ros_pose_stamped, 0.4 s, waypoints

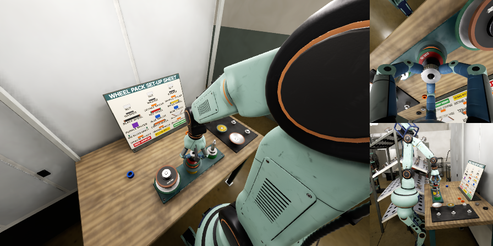R 276 -64 1011, 1 1 -100, 90 43 1, 33, tips 0 -26 133, 21 12 132, -21 11 132. Base. Head -36 44. Camera 39 161 1536, 58 -43 -69, -59 -80 0
pose: {position: {x: 0.2764, y: -0.0645, z: 1.0109}, orientation: {x: 0.536, y: 0.844, z: 0.006, w: 0.003}}
gripper: {position: 0.0333}
thumb: {thumb_x: 0.0000, thumb_y: -0.0256, thumb_z: 0.1325}
index: {index_x: 0.0212, index_y: 0.0120, index_z: 0.1317}
middle: {middle_x: -0.0213, middle_y: 0.0111, middle_z: 0.1317}
base: {forward: 0.0000, left: 0.0000, turn_left: 0.000}
head: {pan: -0.636, tilt: 0.765}

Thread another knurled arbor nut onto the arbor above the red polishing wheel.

pose: {position: {x: 0.2764, y: -0.0643, z: 0.9977}, orientation: {x: 0.536, y: 0.844, z: 0.006, w: 0.003}}
gripper: {position: 0.0188}
thumb: {thumb_x: 0.0000, thumb_y: -0.0217, thumb_z: 0.1306}
index: {index_x: 0.0162, index_y: 0.0086, index_z: 0.1289}
middle: {middle_x: -0.0169, middle_y: 0.0078, middle_z: 0.1295}
base: {forward: 0.0001, left: 0.0006, turn_left: 0.000}
